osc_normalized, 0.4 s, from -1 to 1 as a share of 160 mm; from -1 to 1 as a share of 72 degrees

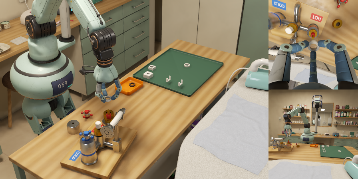R 533 -156 205, 0 0 -100, 0 100 0, 28, tips 0 -21 146, 19 11 146, -19 11 146. Base. Camera 1333 -1040 996, -51 67 -54, 81 59 -2

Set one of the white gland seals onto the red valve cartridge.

[0.005, -0.004, -0.060, 0.000, 0.000, 0.000, 0.82, 0.000, 0.000, 0.000, 0.000, 0.000, 0.000, 0.000, 0.000, 0.000, 0.000, 0.000, 0.000]
